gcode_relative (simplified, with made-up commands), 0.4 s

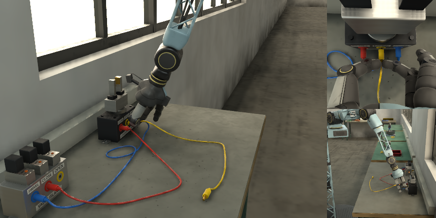R 599 -608 50, 39 -21 -90, -40 -92 4, 0, tips 0 -12 157, 30 100 174, 0 11 159, -30 99 174. Camera 499 535 514, 1 -94 -34, -100 -1 0

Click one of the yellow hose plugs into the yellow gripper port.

G91 G1 X-2.4 Y1.7 Z-0.2
M100 (thumb) 0.0 -1.8 0.6
M100 (index) 0.0 4.7 -2.6
M100 (middle) 0.0 1.3 -0.2
M100 (ring) 0.0 6.3 -3.2
